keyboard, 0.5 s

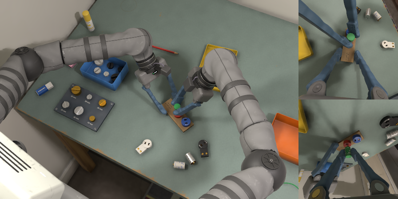R -38 1178 589, -52 85 -9, 16 0 -99, 19. L -68 1218 620, 34 82 -47, -81 0 -58, 42. Camera 1238, -10 88 46, 99 11 0

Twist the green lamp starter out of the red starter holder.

R> d8 r6 w11 q1 l1 x19 L> r3 z15
